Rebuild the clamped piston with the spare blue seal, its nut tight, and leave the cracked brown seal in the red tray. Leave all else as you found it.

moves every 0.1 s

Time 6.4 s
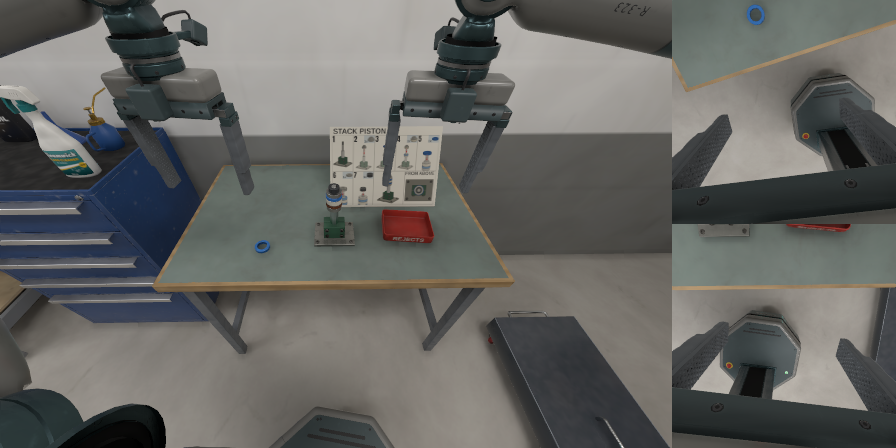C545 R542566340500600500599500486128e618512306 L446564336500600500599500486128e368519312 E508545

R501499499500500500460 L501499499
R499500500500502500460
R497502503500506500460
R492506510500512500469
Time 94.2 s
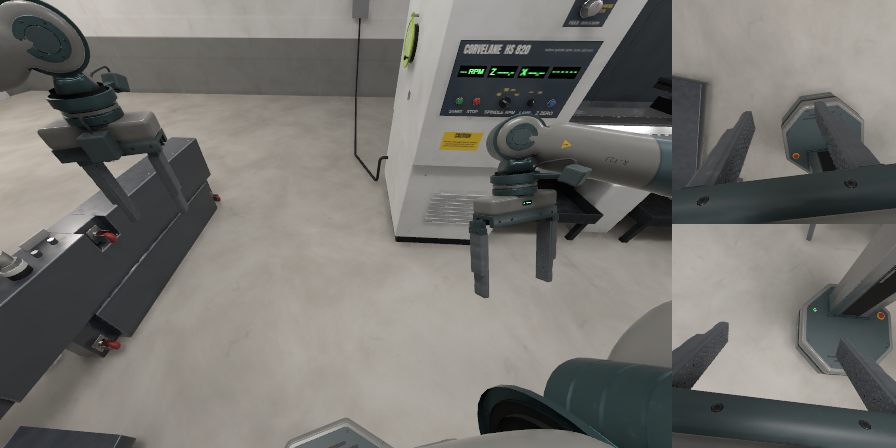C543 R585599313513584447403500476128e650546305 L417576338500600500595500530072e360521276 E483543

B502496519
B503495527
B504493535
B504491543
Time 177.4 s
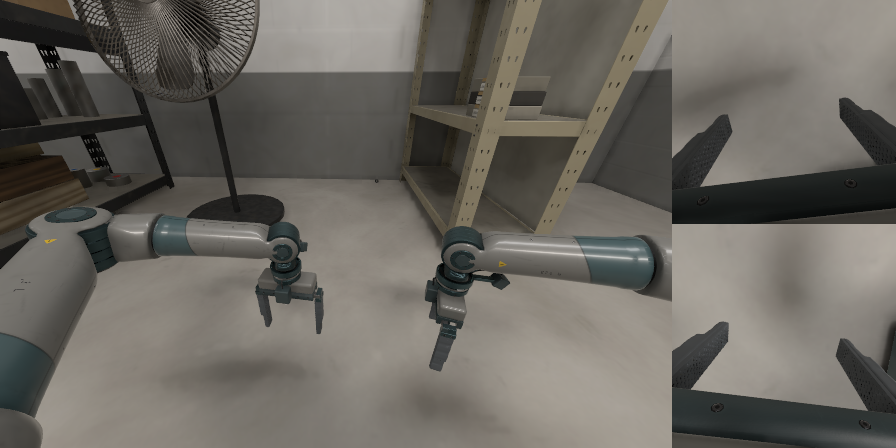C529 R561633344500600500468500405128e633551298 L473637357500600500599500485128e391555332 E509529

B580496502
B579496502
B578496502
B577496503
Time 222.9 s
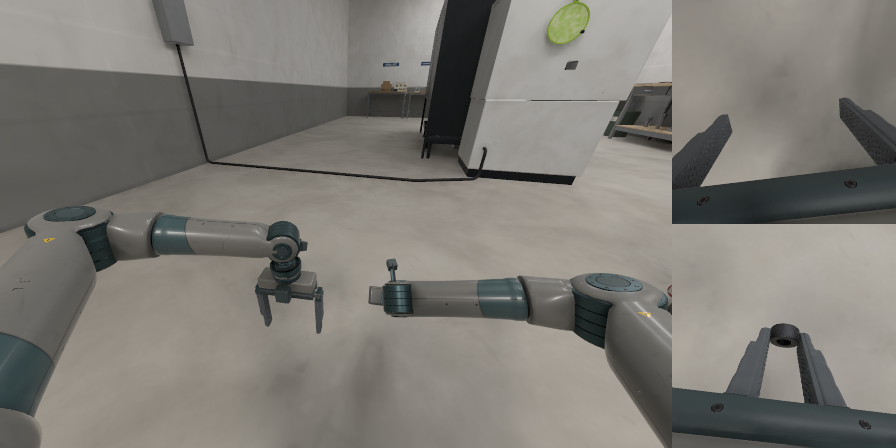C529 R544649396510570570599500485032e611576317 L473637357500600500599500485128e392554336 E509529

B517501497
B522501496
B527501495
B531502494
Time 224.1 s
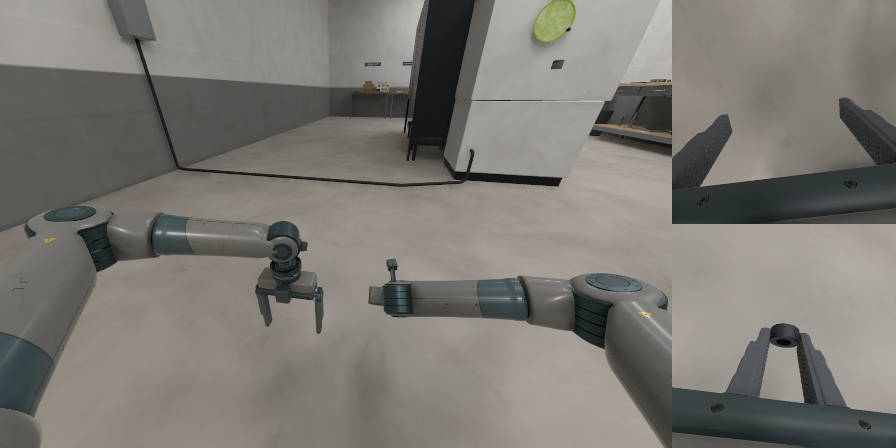C529 R544650396510571570599500485032e611576317 L473637357500600500599500485128e392555336 E509529

B567502487
B569503486
B571503486
B573503486
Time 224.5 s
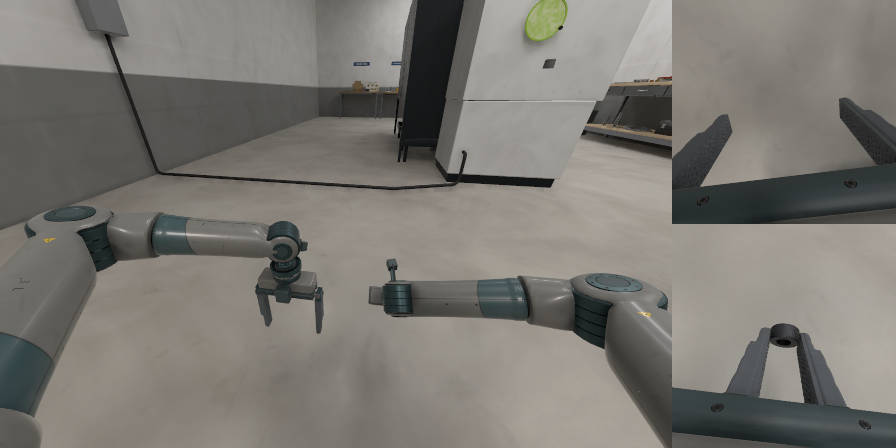C529 R544650396510571570599500485032e611576317 L473637357500600500599500485128e392554336 E509529

B575503485
B577503485
B578503484
B579503484
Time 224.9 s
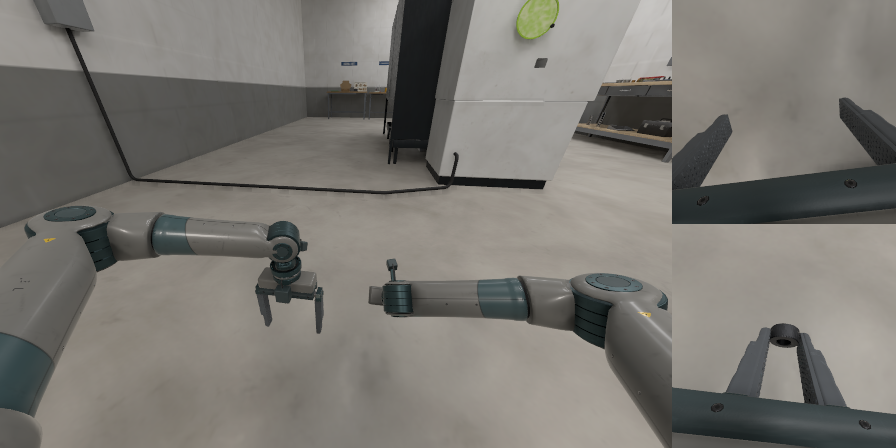C529 R544650396510571570599500485032e611576317 L473637357500600500599500485128e392554336 E509529

B579503484
B579503485
B578503485
B578503484
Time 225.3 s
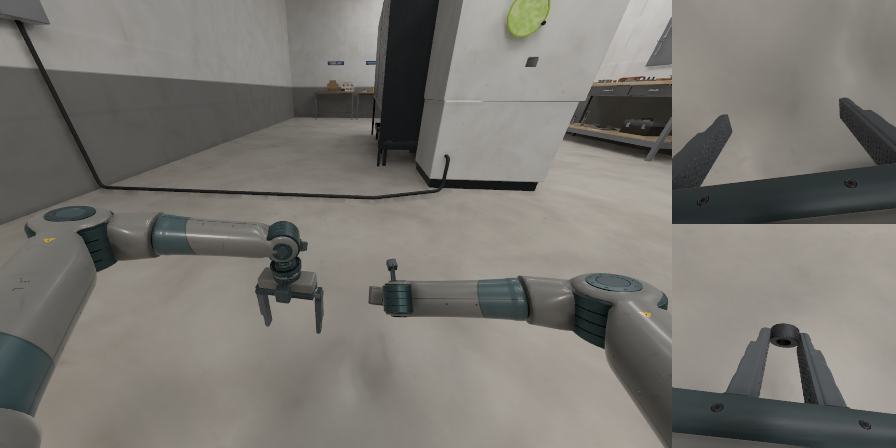C529 R544650396510571570599500485032e611576317 L473637357500600500599500485128e392554336 E509529

B577503484
B576503485
B574503486
B572502486
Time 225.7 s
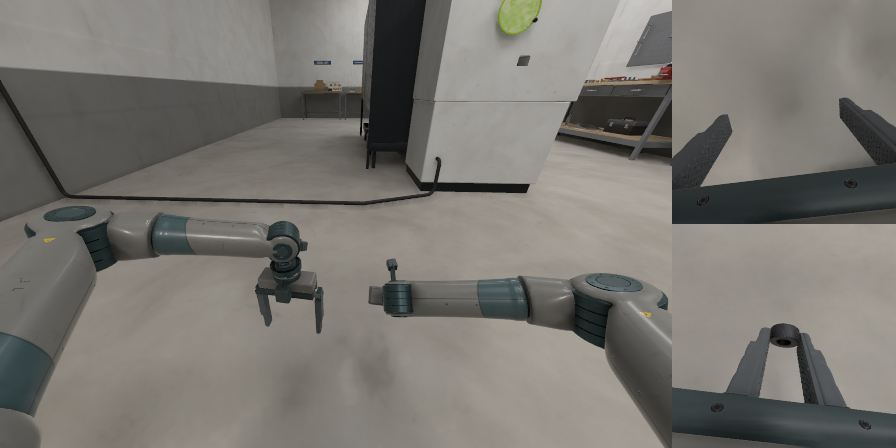C529 R544650396510571570599500485032e611576317 L473637357500600500599500485128e392554336 E509529

B570502486
B567503486
B564503487
B561503488
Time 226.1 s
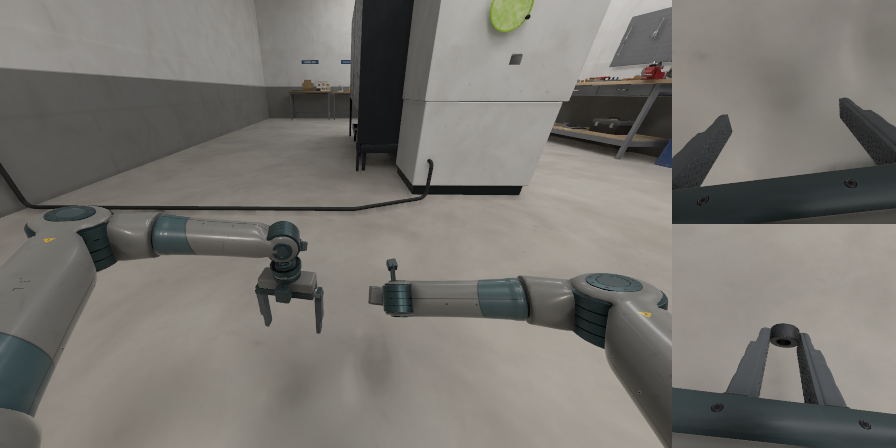C529 R544650396510571570599500485032e611576317 L473637357500600500599500485128e392554336 E509529

B558502489
B554502489
B550502490
B546502491
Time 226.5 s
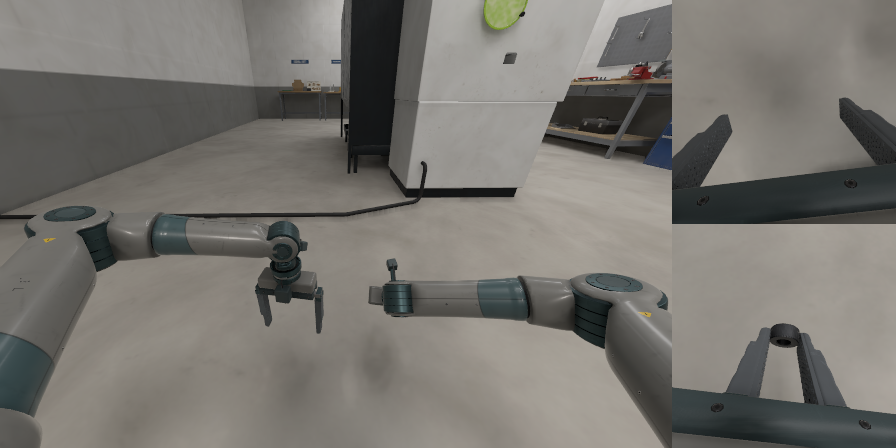C529 R544650396510571570599500485032e611576317 L473637357500600500599500485128e392554336 E509529

B542502492
B538502492
B533501493
B528501494
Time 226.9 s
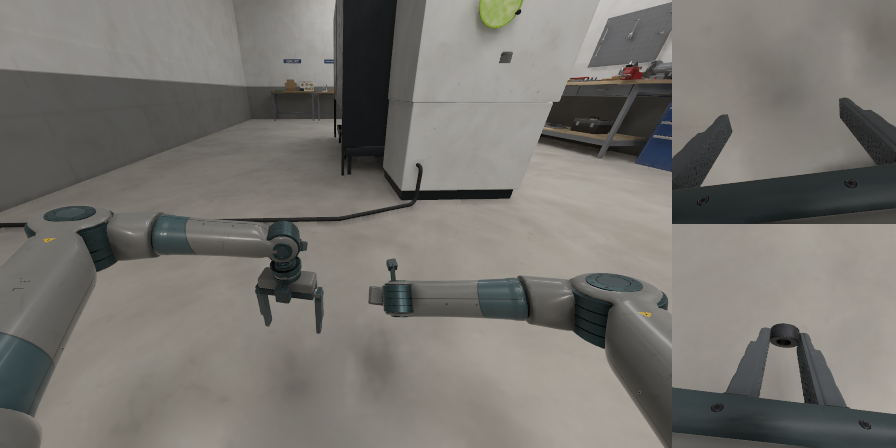C529 R544650396510571570599500485032e611576317 L473637357500600500599500485128e392554335 E509529

B523501496
B518501497
B512501498
B507500498
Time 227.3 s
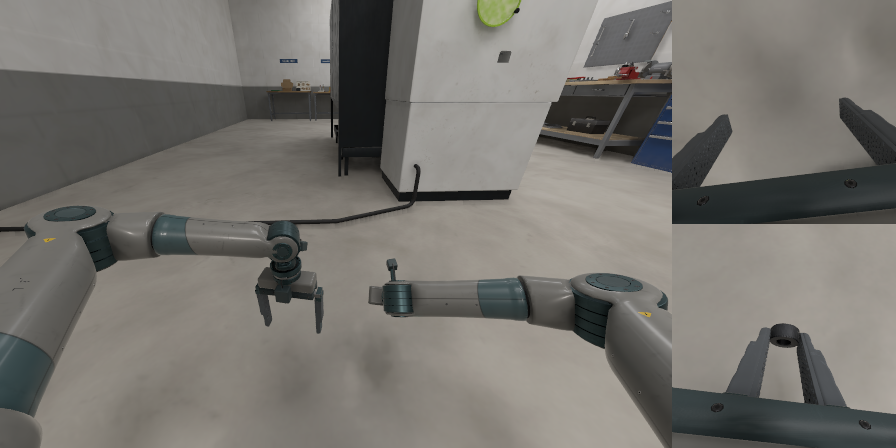C529 R544650396510571570599500485032e611576317 L473637357500600500599500485128e392554335 E509529

hold
hold
hold
hold
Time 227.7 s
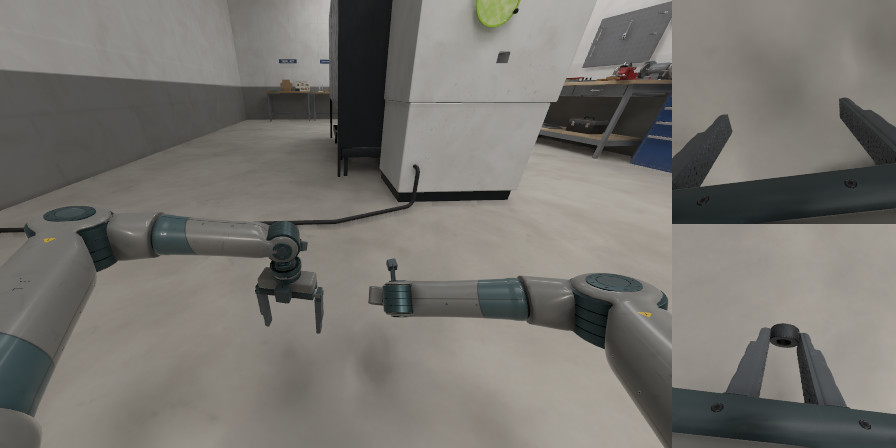C529 R544650396510571570599500485032e611576317 L473637357500600500599500485128e392554336 E509529

hold
B502500499
B507500496
B514500492
B521501488
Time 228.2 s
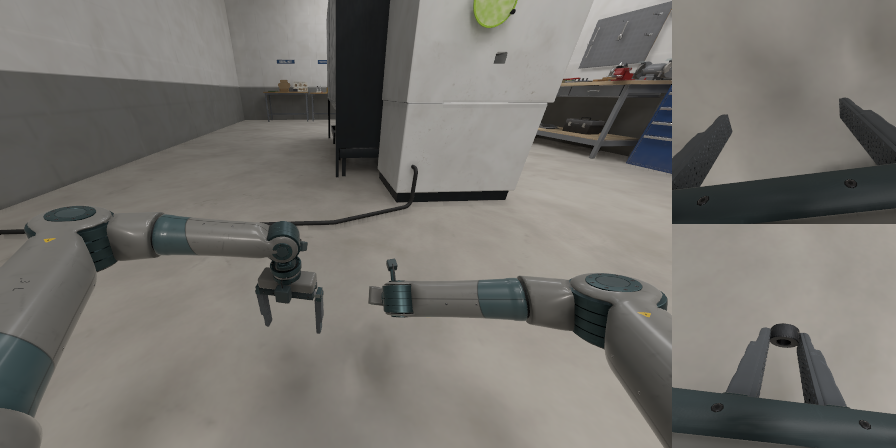C529 R544650396510570570599500485032e611576317 L473637357500600500599500485128e392555336 E509529

B528501485
B535501481
B541501478
B546501474
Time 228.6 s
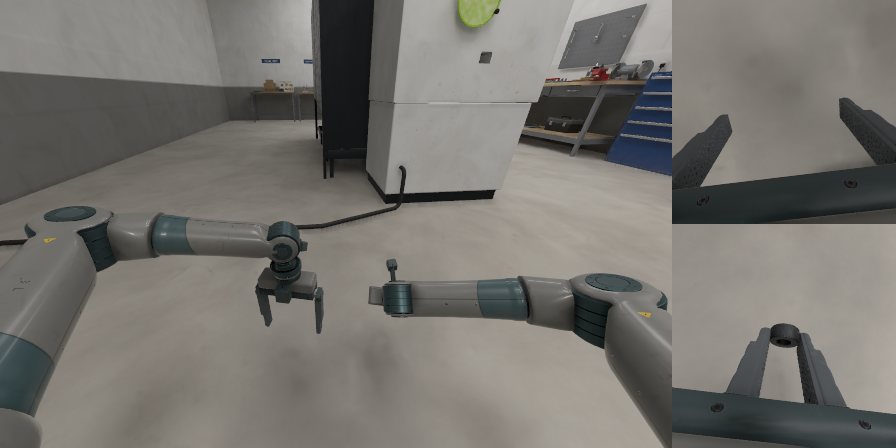C529 R544650396510571570599500485032e611576317 L473637357500600500599500485128e392555336 E509529

B551501471
B556500468
B561500466
B566500464
